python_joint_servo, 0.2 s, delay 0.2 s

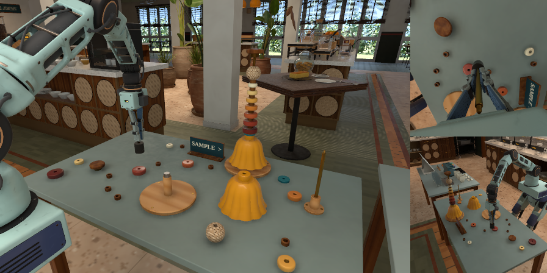R joints -3 54 28 73 -26 59 -62, 610 199 140, 1 0 -100, 99 12 1, 9. Torso joints 331. Base. Camera -106 -493 524, 81 44 -38, 48 -88 0
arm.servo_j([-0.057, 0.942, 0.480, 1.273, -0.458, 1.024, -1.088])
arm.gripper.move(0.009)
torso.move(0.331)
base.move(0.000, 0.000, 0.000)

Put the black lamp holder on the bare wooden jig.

arm.servo_j([0.223, 0.753, 0.606, 1.613, -0.509, 0.938, -1.575])
arm.gripper.move(0.000)
